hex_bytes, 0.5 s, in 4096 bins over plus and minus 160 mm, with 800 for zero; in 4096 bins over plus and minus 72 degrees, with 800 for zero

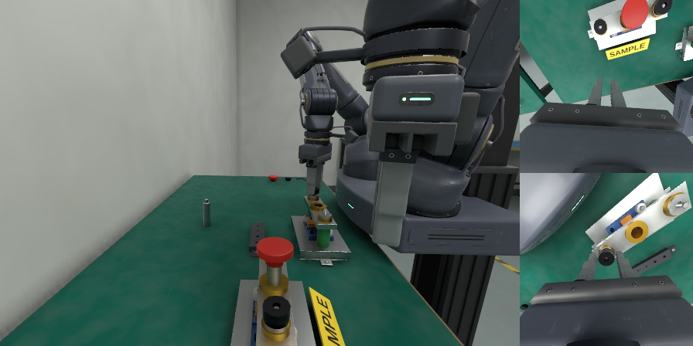R 150 195 646, 0 100 0, -55 0 -83, 37. L 115 97 208, 0 100 0, 37 0 93, 15. Base. Camera 314, 0 23 97, 100 -1 0

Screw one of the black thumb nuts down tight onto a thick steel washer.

7FB8038028048031A6AA6800800800800800800DDA800800800
